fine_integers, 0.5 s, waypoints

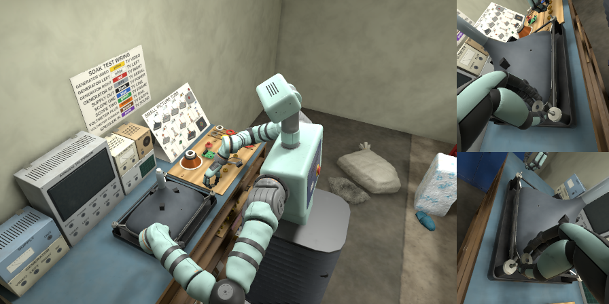R 351 38 910, 1 0 -100, 54 84 0, 15, tips 13 25 105, 20 53 105, 6 51 105. L 367 376 909, -1 -1 -100, -53 85 0, 15, tips 13 -26 104, 20 -53 105, 6 -54 105. Base. Camera -99 873 1868, 32 -71 -63, -91 -41 0
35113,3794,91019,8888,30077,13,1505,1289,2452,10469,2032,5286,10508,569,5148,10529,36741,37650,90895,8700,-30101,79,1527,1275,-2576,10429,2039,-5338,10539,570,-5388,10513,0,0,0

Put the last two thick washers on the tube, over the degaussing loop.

35045,3781,88364,8887,30074,186,25,1284,3163,10289,1959,5024,10441,545,4676,10348,36642,37636,88179,8704,-30106,78,52,1340,-3166,10320,2002,-4964,10439,564,-5167,10385,3,8,0
